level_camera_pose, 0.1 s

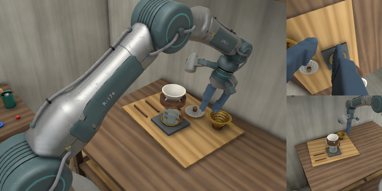R 243 565 762, -27 96 1, -96 -27 -3, 34. Base. Camera 757, 1 56 83, 100 -2 0
R561641441473596501404473497034 B500500500

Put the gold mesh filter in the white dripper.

R573647437487599497404487476034
